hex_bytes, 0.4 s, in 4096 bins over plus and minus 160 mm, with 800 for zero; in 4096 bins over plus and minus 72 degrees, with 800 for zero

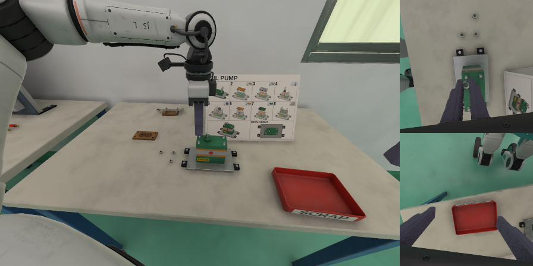R 370 155 112, -1 100 0, -92 -1 40, 128. L -3 264 351, 0 100 0, 0 0 100, 12. Base. Head 24 38. Camera 428, 0 62 78, 100 0 0

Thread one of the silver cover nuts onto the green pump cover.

80080080080080080000080D7F396D7FF800781FFF800800800800800
